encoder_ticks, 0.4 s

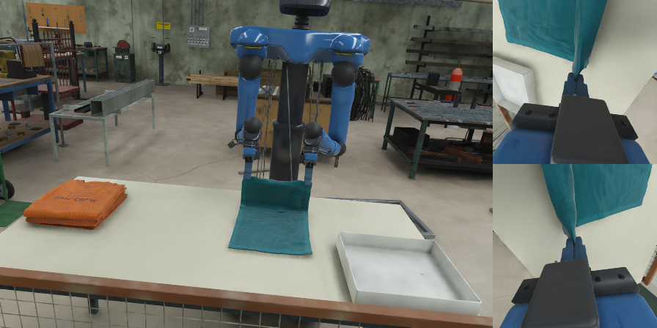R joints -10 -18 139 -5 -101 -79, 367 -181 143, 35 -2 -94, 94 -4 35, 5. L joints -32 -11 133 -10 -104 -65, 374 77 144, 35 -2 -94, -94 4 -35, 5. Torso joints 713. Base. Camera 1819 -109 736, -94 -5 -35, -8 99 6
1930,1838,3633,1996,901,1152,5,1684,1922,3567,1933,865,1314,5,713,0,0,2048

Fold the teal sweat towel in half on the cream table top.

1953,1927,3588,1995,914,1126,5,1726,2000,3518,1921,891,1265,5,713,0,0,2048
